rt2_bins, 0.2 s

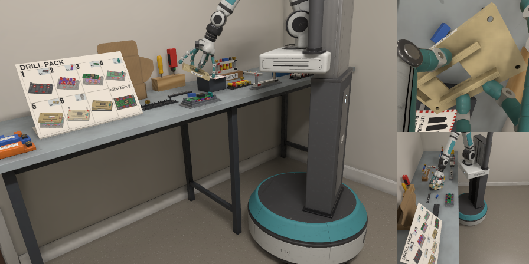R 510 188 966, 46 19 -87, 59 -79 14, 49, tips 0 -33 147, 89 -29 145, 19 27 146, -19 27 146, -90 -29 144. Base. Camera -376 1472 1183, 54 -77 -34, -83 -55 -8

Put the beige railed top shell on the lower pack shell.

0 110 154 119 112 151 155 199 128 128 128 128 128 128 128 128 128 128 128 128 128 128 128 128 128 128
